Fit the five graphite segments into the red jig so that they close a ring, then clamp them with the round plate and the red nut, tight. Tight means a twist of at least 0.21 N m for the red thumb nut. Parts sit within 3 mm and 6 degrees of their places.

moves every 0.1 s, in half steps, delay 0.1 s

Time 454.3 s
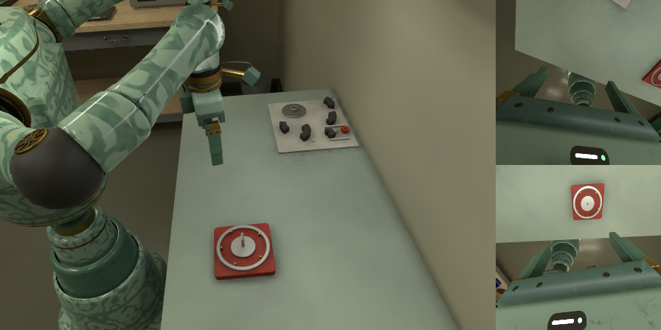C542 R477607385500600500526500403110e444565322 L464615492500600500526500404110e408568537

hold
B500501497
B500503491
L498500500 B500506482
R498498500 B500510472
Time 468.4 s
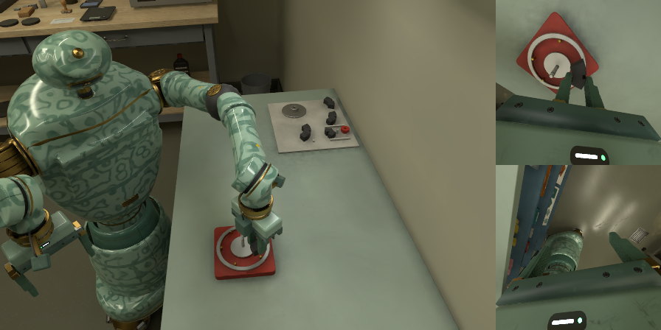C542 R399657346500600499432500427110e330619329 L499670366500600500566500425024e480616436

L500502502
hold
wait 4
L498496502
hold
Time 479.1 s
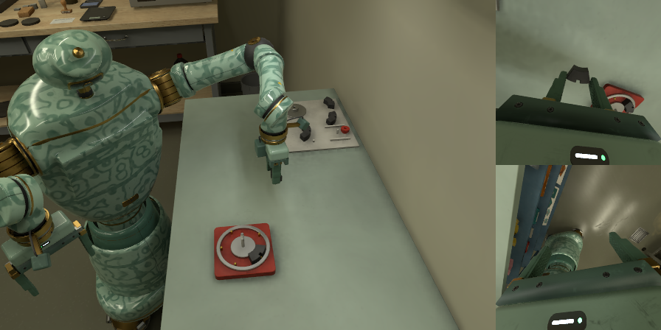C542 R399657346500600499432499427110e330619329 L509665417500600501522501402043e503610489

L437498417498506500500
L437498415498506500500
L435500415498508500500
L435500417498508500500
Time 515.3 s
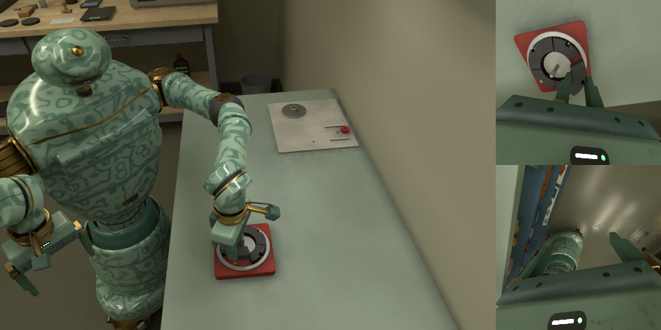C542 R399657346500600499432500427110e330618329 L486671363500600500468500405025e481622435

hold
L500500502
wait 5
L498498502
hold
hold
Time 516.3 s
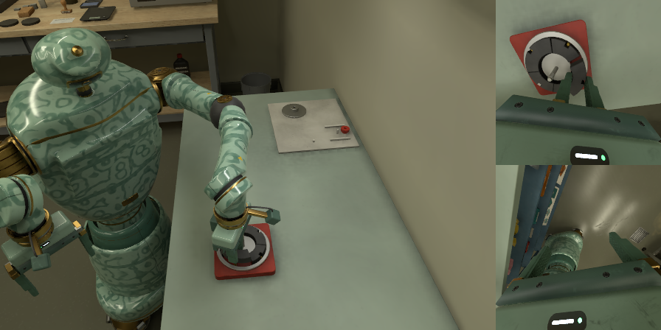C542 R399657346500600500432500427110e330618329 L486673364500600500468500405025e482624436

hold
L498506502
L498514504500498500500
L500514506
L502508506
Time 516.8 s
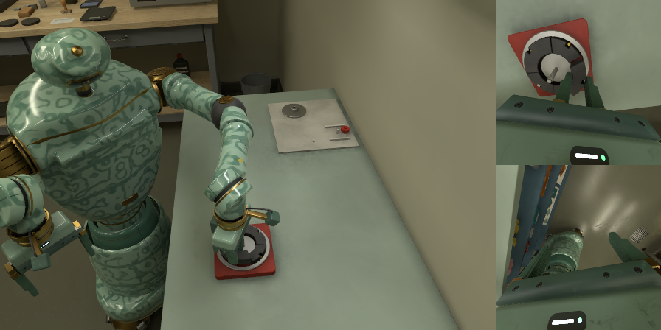C542 R399657346500600500432500427110e330618329 L486675364500600500469500405025e483625436

L500508504
L500510502
L500512500
L500512500
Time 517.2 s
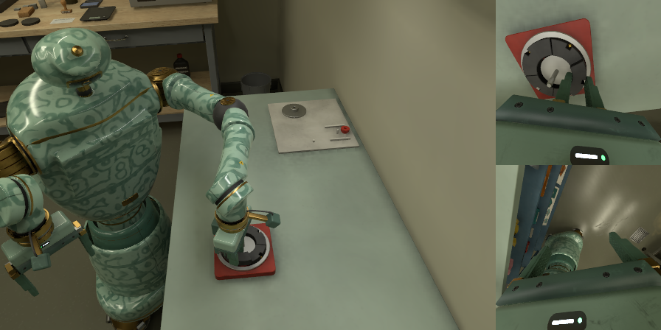C542 R399657346500600500432500427110e330618329 L487678364500600500469500405025e483626437

L498510502
L498506502
hold
hold
L500500502500500500514
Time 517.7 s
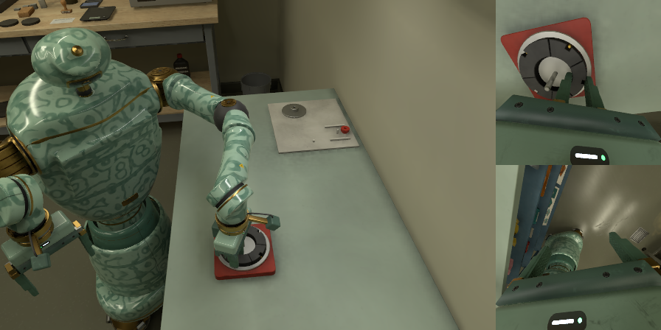C542 R399657346500600499432500427110e330618329 L487680365500600500469500405025e484627437

hold
hold
hold
L498484500
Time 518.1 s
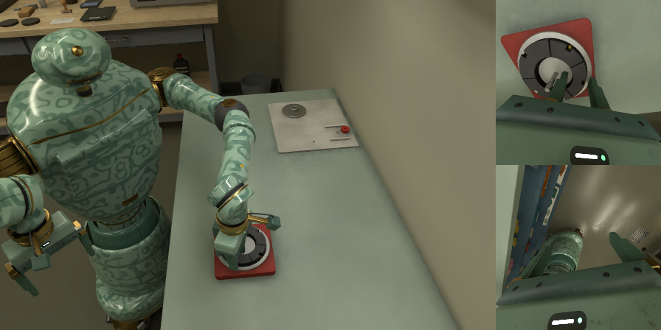C542 R399657346500600500432500427110e330618329 L487680365500600500469500405039e484628437

L498458500
L500432506
L503414514
L511420535
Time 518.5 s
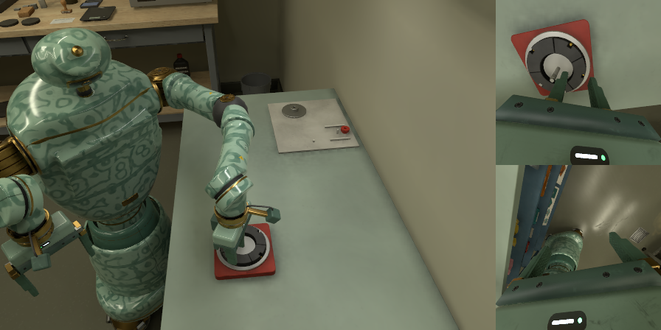C542 R399657346500600500432500427110e330618329 L487672365500600500469500405039e483623437

L520444569
L528472594
L530488604
L531496606
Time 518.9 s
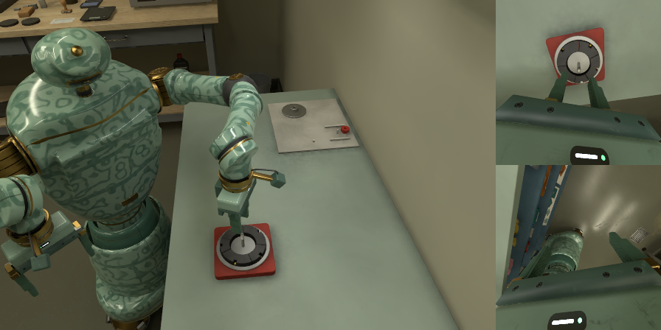C542 R399657346500600500432500427110e330618329 L491659378500600499469499405039e492615450

L528500604
L531500606
L531500606
L531500606
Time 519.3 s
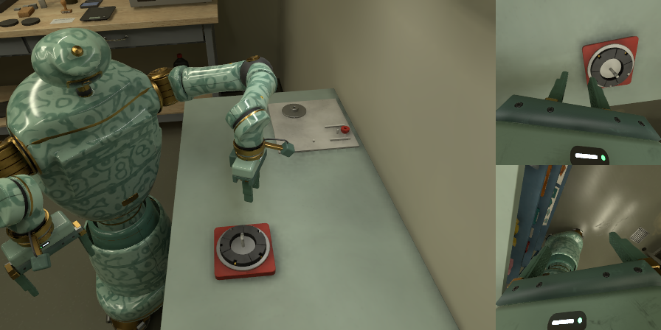C542 R399657346500600500432500427110e330618329 L497658400500600499469499405039e502614472

L530500604
L528502604
L528502604
L531502606e496522595
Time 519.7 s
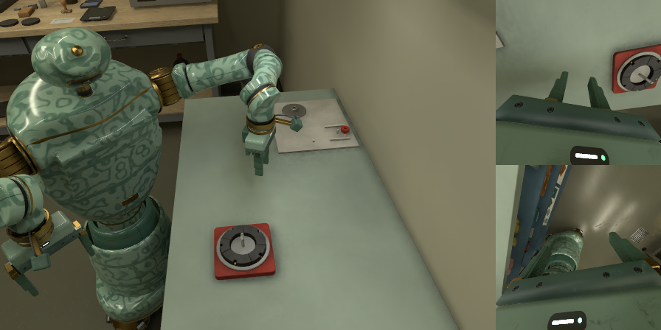C542 R399657346500600500432500427110e330618329 L504658423500600499469499405039e505616495

L530500604502500500500
L530502604
L530500604
L531500606
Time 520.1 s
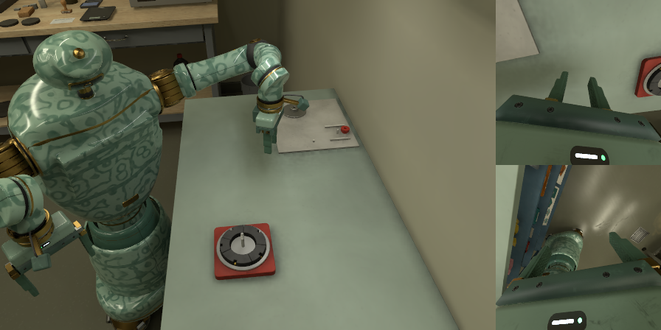C542 R399657346500600500432500427110e330619329 L511658445500600499469499405039e503621516

L530500604
L530502602
L530502604
L530500604
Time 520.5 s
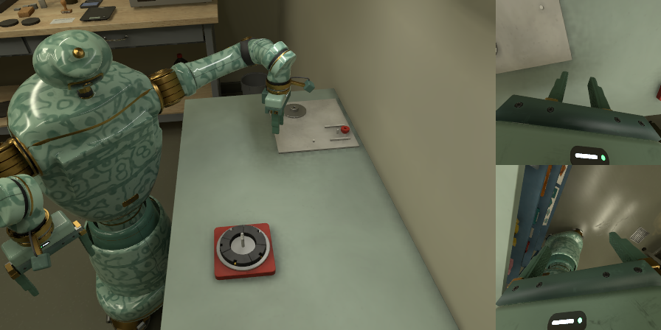C542 R399657346500600500432500427110e330619329 L517658467500600499469499405039e495626533

L530500604
L530500604
L532502604
L532502604
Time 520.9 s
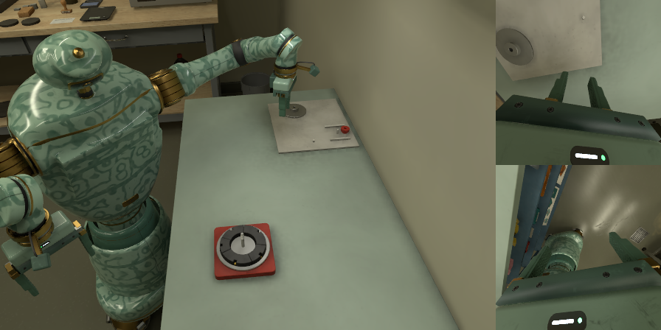C542 R399657346500600500432500427110e330619329 L524658490500600499469499405039e487633545

L530502604e466512533
L530506604
L528516604
L527532592
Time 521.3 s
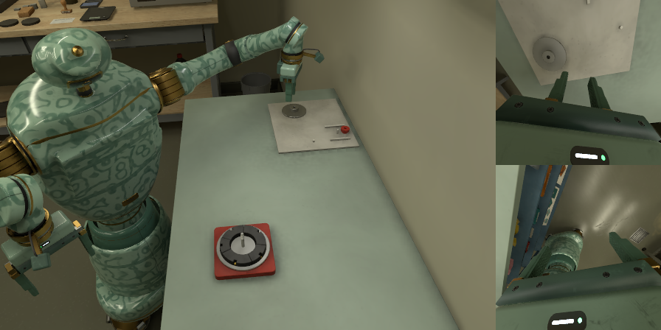C542 R399657346500600499432500427110e330618329 L530659512500600499469499405039e479636552

L524548572
L514552549
L506544526
L503530510
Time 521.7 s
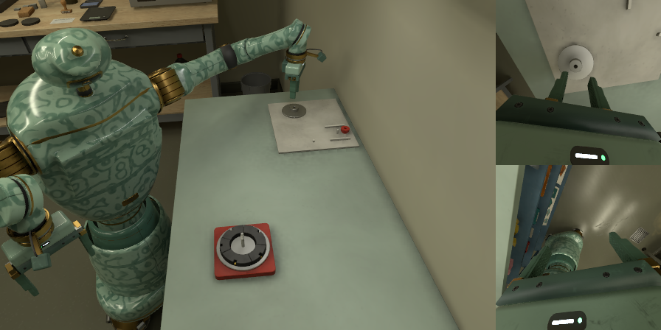C542 R399657346500600499432500427110e330618329 L535668528499600499469499405039e475641556

L500514502
Le487472513
L498500500
hold
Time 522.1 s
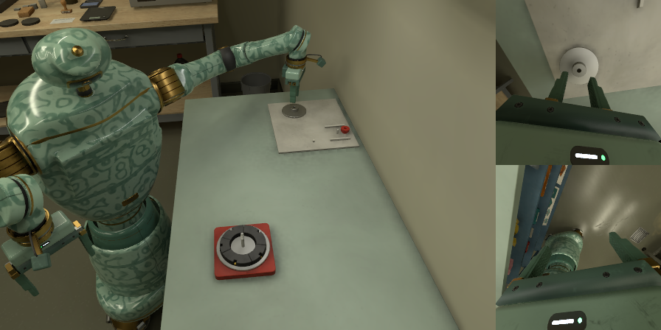C542 R399657346500600499432500427110e330618329 L535672529500600500469500405039e474643556

hold
hold
L500518500500500500509
L502536498e492506505
L502542498
